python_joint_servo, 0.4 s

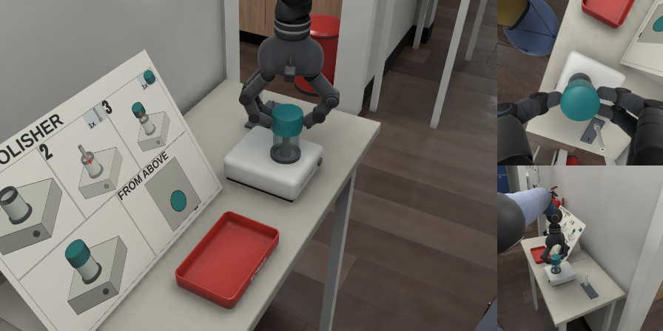R joints 129 12 -101 109 -74 35 144, 610 108 992, 0 1 -100, 73 68 1, 52, tips 0 -40 162, 15 35 161, -15 35 161. Torso joints 454. Camera -2 685 1566, 61 -48 -63, -62 -78 0
arm.servo_j([2.255, 0.215, -1.770, 1.894, -1.295, 0.612, 2.520])
arm.gripper.move(0.052)
arm.move_thumb(0.000, -0.040, 0.162)
arm.move_index(0.015, 0.035, 0.161)
arm.move_middle(-0.015, 0.035, 0.161)
torso.move(0.454)

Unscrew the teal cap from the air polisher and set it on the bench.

arm.servo_j([2.313, 0.201, -1.840, 1.900, -1.215, 0.642, 2.263])
arm.gripper.move(0.035)
arm.move_thumb(0.000, -0.030, 0.164)
arm.move_index(0.015, 0.030, 0.162)
arm.move_middle(-0.015, 0.030, 0.162)
